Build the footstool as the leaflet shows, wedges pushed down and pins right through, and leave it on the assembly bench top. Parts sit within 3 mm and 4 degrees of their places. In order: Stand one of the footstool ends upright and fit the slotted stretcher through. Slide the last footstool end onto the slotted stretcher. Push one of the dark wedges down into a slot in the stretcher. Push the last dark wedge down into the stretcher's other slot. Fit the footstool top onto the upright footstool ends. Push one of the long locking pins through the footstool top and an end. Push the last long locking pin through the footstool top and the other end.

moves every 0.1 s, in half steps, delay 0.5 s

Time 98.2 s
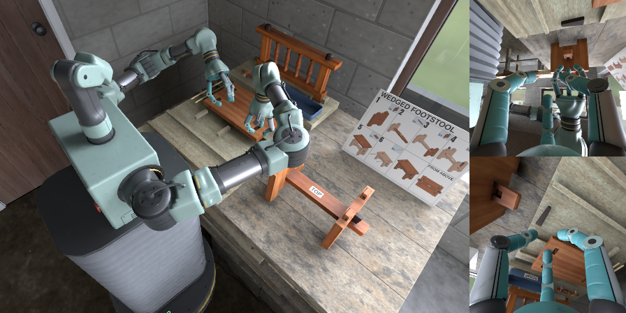C552 R529699437500600500431500573037t500473647i523514647m477513647e539644368 L497682459535564432561540569044t500530647i526485647m474485646e413677500

Lt500507500i497501500m503502501
Lt500510502
Lt500510501
Lt500510501i499501500m501501500
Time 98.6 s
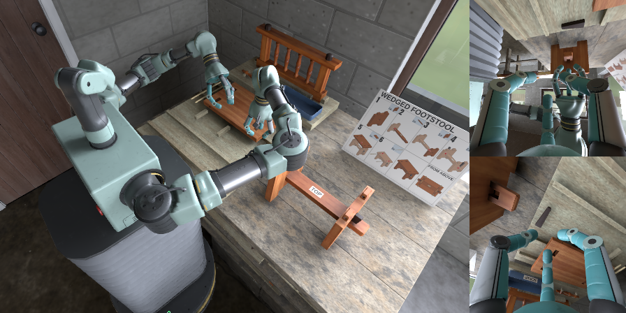C552 R528700437500600500431500573037t500473647i523514647m477513647e539646368 L497683459535564432561540569044t500530647i526485647m474485646e413678500

Lt500510501
Lt500510500
Lt500511500
Lt500511500
Lt500511499
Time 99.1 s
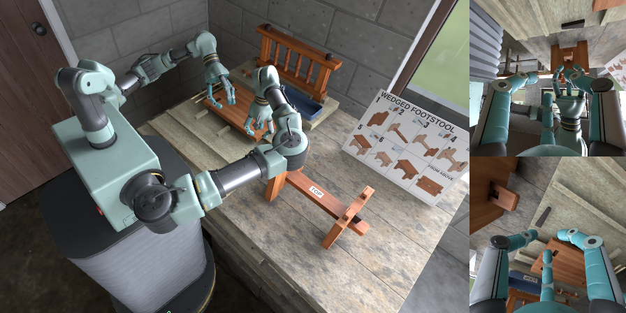C552 R528700437500600500431500573037t500473647i523514647m477513647e539646368 L497683459535564432561540569047t500540648i523486647m477487647e413678500

Lt500511499
Lt500511498
Lt500511498
Lt500509498
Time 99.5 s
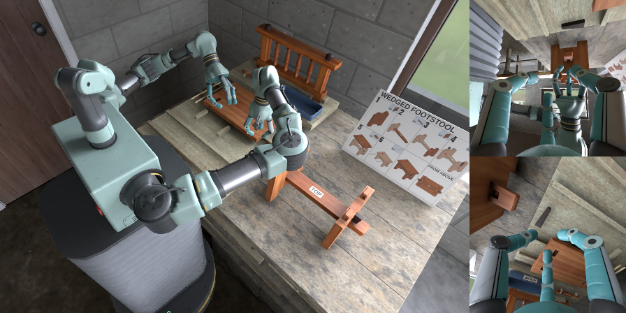C552 R528700437500600500431500572037t500473647i523514647m477513647e539646368 L497683459535564432561540569055t500553648i523487647m477487647e413678500

Lt500506499
Lt500505499
hold
L501498496t500504500
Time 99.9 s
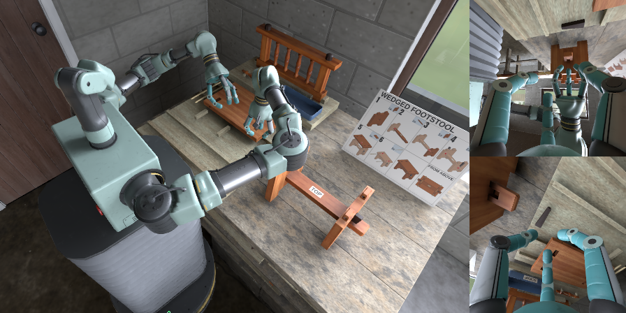C552 R528701437500600500431500573037t500473647i523514647m477513647e539646368 L497683459535564432561540569064t500567647i523487647m477487647e413678500

Lt500503500
Lt500503500
Lt500504499
Lt500504499
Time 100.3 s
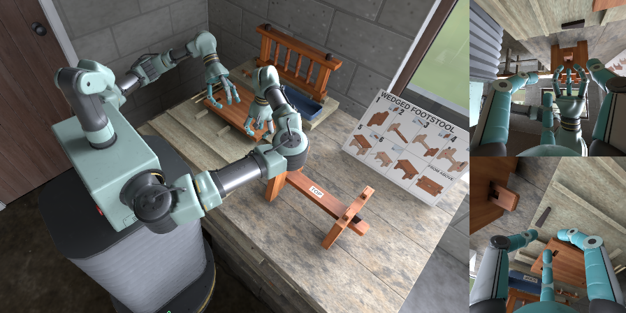C552 R528701437500600500431500573037t500473647i523514647m477513647e539646368 L497683459535564432561540569070t500576645i523487647m477487647e413678500

Lt500504499
Lt500504499
Lt500504499
R500508498 Lt500504499
R500526498 Lt500504499
